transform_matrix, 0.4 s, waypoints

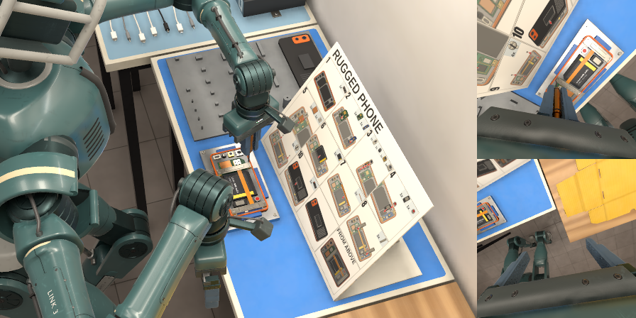R 300 -328 253, 0 0 -100, 0 -100 0, 110. L 434 45 83, 0 0 -100, -86 -51 0, 12. Base. Camera 233 -949 1360, 11 60 -79, 99 -14 2
right matrix: 1.000 0.000 0.000 0.300 0.000 -1.000 0.001 -0.328 0.000 -0.001 -1.000 0.253; gripper: 0.110
left matrix: 0.507 -0.862 0.001 0.434 -0.862 -0.507 0.003 0.045 -0.002 -0.002 -1.000 0.083; gripper: 0.012
base: 0.000 0.000 0.000

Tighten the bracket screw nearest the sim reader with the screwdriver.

right matrix: 1.000 0.000 0.000 0.300 0.000 -1.000 0.000 -0.328 0.000 0.000 -1.000 0.253
left matrix: 0.998 -0.063 -0.002 0.434 -0.063 -0.998 0.002 0.044 -0.003 -0.002 -1.000 0.083; gripper: 0.000
base: -0.001 0.000 0.000
